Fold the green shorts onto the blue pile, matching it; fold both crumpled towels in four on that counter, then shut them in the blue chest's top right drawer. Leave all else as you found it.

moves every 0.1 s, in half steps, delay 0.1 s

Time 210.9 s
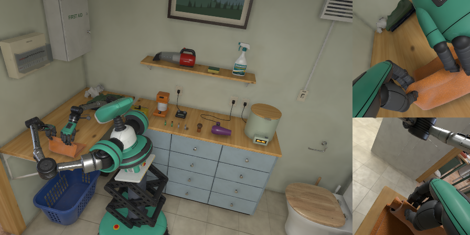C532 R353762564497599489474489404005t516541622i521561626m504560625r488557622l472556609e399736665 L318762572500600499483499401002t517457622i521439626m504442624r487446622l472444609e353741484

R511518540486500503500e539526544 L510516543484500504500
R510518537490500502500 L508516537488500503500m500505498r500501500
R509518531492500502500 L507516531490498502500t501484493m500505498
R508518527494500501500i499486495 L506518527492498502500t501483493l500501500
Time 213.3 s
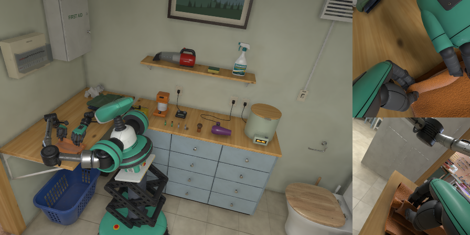C532 R358780583491594467475466409004t515542622i520561626m504561625r488557622l472556609e422754683 L323780593496597475484474405002t518458623i522440626m504443625r487448622l472446609e348741506

Rt502515494
hold
Li498515495
R502500500502500500500 L500498500t499487495i499512496m500504498r500499500l500499500
R502498500506500499500i500486495 L500498500504500499500t498499499i499505498m500499500r500495500l500495500
R502496500508500498500t501510497i500489497m501495498r500499500l500501500 Lt498507501i500500499m500497500r500492500l500493500
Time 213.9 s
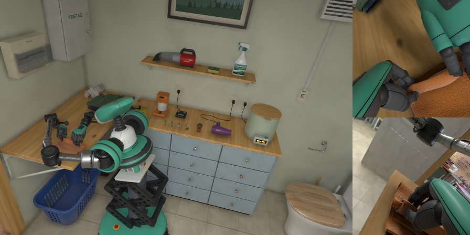C532 R358780583491595469475467409004t515541622i521561626m504561625r488557622l472556609e422754682 L323780593496597476484476404003t517459623i521440626m504443625r487446622l472444609e348741506

R500498500507500496500t500499500i500496498m500499499r500503500l500506500 L500498500504500499500t498507501l500494500
R500498502506500499500t499491502i500501499m500502500r500506499l499508500 L500498502506500499500t498510501i500497499m500494500r500493500l500493500
R500498502506500499500t499491502m500501500l500506500 L501498504t498508501m500497501r500497500l500496500
R501498504506500499500t500488502i500505500m500505500r500507500l500507500 L501498504504500499500t498510500i500495500m500495500r500494500l500494500
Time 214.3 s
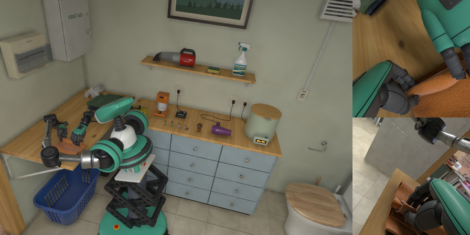C532 R358780584493596474474473407015t515532624i521562625m504562625r488562621l472564609e420752682 L323780594497598479484479404018t515471624i521437625m504437625r487438622l472435609e348742505

R501496504506500499500i500503500m500503500r500503500l501503500e496484501 L501496506506500501500t500503500i500497500r500497500l500497500
R501496506506502499500t500493500i500506500m500506500r500506500l500506500 L503498505t500503500i500495501m500494500r500494500l500494500
R501498506508500498500t500499499i500502500m500502500r500502500l500502500 L503498505504500499500t501500500i500497500m500497500r500497500l500497500
R501498506508500498500t500496500i500506501m500506500r500506500l500506500 L501496506506500499500t500504500i500494500m500494500r500494500l500494500
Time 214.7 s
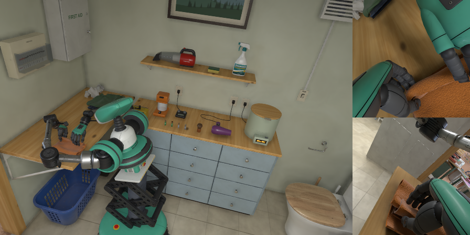C532 R358779585494598479474478406027t515525624i521567625m504567625r487568621l472570609e419750682 L323779595497598483484483403027t515474624i521432625m504432625r487432622l472430609e348743505

R501496506506500499500t500499500i500502500m500502500r500502500l500503500 L501498506t500502500i500498500m500498500r500498500l500498500
R504496507506500499500t500494500i500506500m500506500r500506500l500507500 L504500507504500499500t500506500i500494500m500494500r500494500l500494500
R504498509506500499500t500498500i500502500m500502500r500502500l500502500 L504500509506500499500t500503500i500498500m500498500r500498500l500498500e500496500
R503498512506500499500t500496500i500504500m500504500r500504500l500504500 L503498512506500499500t500504500i500496500m500496500r500496500l500496500
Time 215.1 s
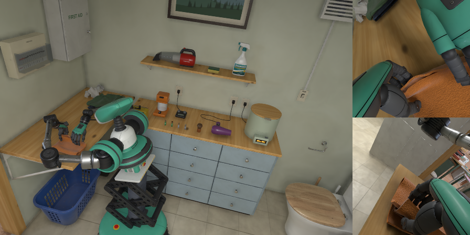C532 R359779587495598483474482405036t515521624i521572625m504573625r487573621l472575610e419748682 L323779597498599486484486402037t515479624i521427625m504427625r487427622l472424609e348743504

R503498514507500496500t500498500i500502500m500502500l500501500 L504498516506500499500m500498500
R504500519507500496500t500498500i500502500m500502500r500503500l500502500 L507500521506500499500t500502500m500498500
R506498525506500499500t500498500i500502500m500502500l500502500 L506498525508500498500t500502500i500498500m500499500r500499500l500499500
R507496529506500499500 L506498527508500500500i500499500m500499500
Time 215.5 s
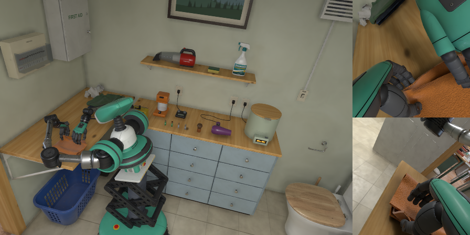C532 R360779592497599488473488404042t515519624i521575625m504575625r487576621l472578610e421747683 L324779602499600492484492402042t514481624i521425625m504425625r487424622l472422609e348744506

R507498531508500498500r500501500 L509498529506500501500i500499500m500499500r500499500l500499500
R507498531508500498500 L509498531506500499500
R509496531506500499500t500498500i500502500m500502500r500502500l500502500 L507496531508500498500t501502500i500498500m500498500r500497500l500498500
R510486533506502499500 L505486532506498499500
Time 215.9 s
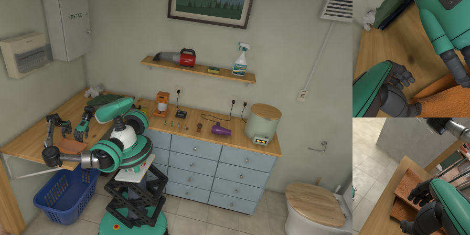C532 R361778599498600492473492404044t515518624i521576625m504576625r487577621l472579610e425746685 L326779608500600496483496401044t515482624i521424625m504424625r487423622l472421609e348745510

R512474534506504499500t500498500i500502500r500502500 L505474532506496499500t500503500i500498500m500498500l501498500
R514462536505504497500t500497500i500502500m500502500r500502500l500502500 L505460530506496501500i500498500m500498500r500498500l501498500
R515454538503504497500i500502500r500502500 L501452522504494501500t500502500i500498500m500498500l500498500
R517454539504510499500i500502500m500502500r500502500l500502500 L502448510502490500500t500502500i500498500m500498500l500498500e501470506
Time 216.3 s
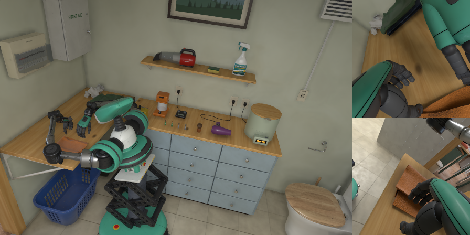C532 R364770608499600496469496405050t514514624i521579625m504579625r487580621l472582610e430743687 L326770615500600500488500401050t515485624i521421625m504421625r487420622l473418609e348742515

R522456542504516499500t501498500i500502500m500502500r500502500l500502500 L502450498502486500500t500502500i500498500m500498500r500498500l500498500e501468494
R526454541502516498500 L506450488500484500500
R528452543502516498500t500498500m500502500r500502500l500501500e547478510 L506448482500482500500t500502500i500498500m500499500l500499500
R533452544504516499500t500499500i500501500r500501500 L506446474500482500500m500499500
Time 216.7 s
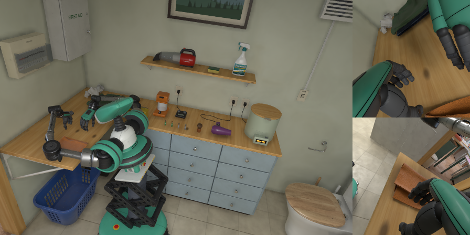C532 R370760618499600498457498410054t515513624i521581625m504581625r487582621l472584610e440740689 L327758612500600500501500400054t515487624i521419625m504419625r487419622l473416609e348736512

R537450543502518500500t500498500i500502500r500501500l500501500 L508444465500484500500t500502500m500499500r500498500l500499500
R539448544502518498500t500499500r500501500 L511442457500484500500m500499500l500499500
R539450544503516497500i500501500 L510444455500484500500
R525470527 L505466470500490500500
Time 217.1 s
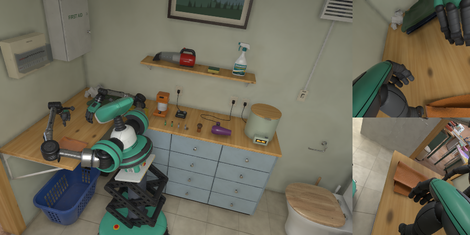C532 R377750626500600500447499415056t515512624i521582625m504582625r487583621l472585610e451737690 L329748604500600500512501401056t515489624i521418625m504418625r487417622l473415609e350730504

R508490508 L502488489
hold
hold
hold
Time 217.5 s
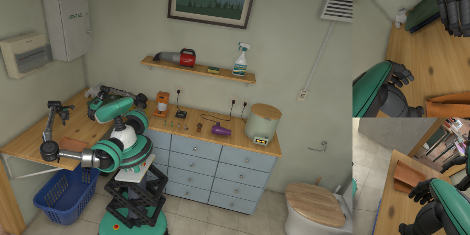C532 R378749628500600500446500416056t515512624i521582625m504582625r487583621l472585610e452737690 L329746603500600500513500401056t515489624i521418625m504418625r487417622l473415609e350730503

hold
L502498500
R502500498
hold
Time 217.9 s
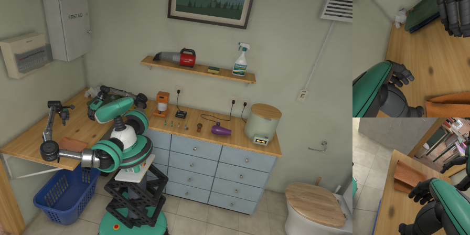C532 R378749627500600500446500416056t515512624i521582625m504582625r487583621l472585610e452737690 L329746603500600500513500401056t515489624i521418625m504418625r487417622l473415609e350730504

L502500500
hold
hold
L496502493498488498500r500501500
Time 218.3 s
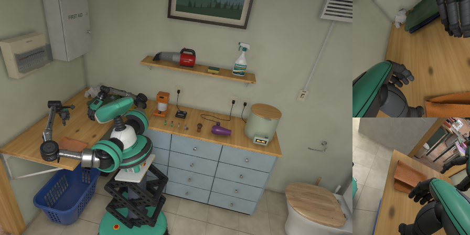C532 R378749627500600500446500416056t515512624i521582625m504582625r487583621l472585610e452737690 L330746603500600500513500401056t515489624i521418625m504418625r487417622l473415609e350730503

L491506488495474497500t500499500
L491508486496468499500
L491510486496470499500t500498500i500501500l500501500e505484487
L491512486496470499500t500499500m500501500
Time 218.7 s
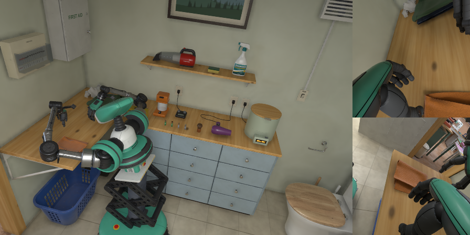C532 R378749627500600500446500416056t515512624i521582625m504582625r487583621l472585610e452737690 L328748600502600497533497406055t515488624i521418625m504418625r487418622l473415609e351728501

L493512485496470499500m500501500r500501500
L491514486495470497500
L491516488495470497500t500499500
L491516488498470498500
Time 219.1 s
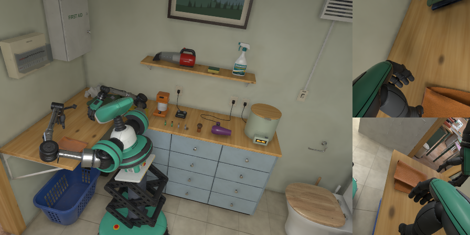C532 R378749627500600500446500416056t515512624i521582625m504582625r487583621l472585610e452737690 L325752596505600495557493418053t515487624i521419625m504419625r487418622l473416609e351726499

L491518488496470499500l500501500
L491520488496470499500m500501500
L491520490495470497500
L491522488495468495500
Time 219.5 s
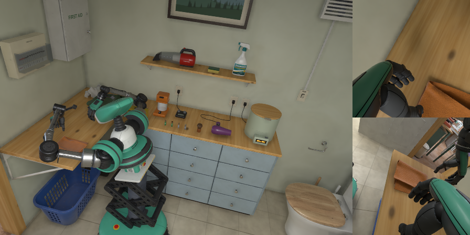C532 R378749627500600500446500416056t515512624i521582625m504582625r487583621l472585610e452737690 L323757594509599493574489434053t515487624i521419625m504420625r487418622l473417609e351726499

L491522490496466493500e501494504
L491526490496466493500e500494508
L489528488494466493500e498500511
L489530488494466493500e498500511
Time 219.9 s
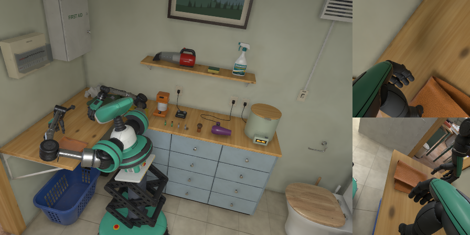C532 R378749627500600500446500416056t515512624i521582625m504582625r487583621l472585610e451737690 L322762591515599493586483453053t515487624i521419625m504420625r487418622l473417609e351726500

L490532490496466491500
L491536490496466491500
L491534490496470493500
L494520493497482497500
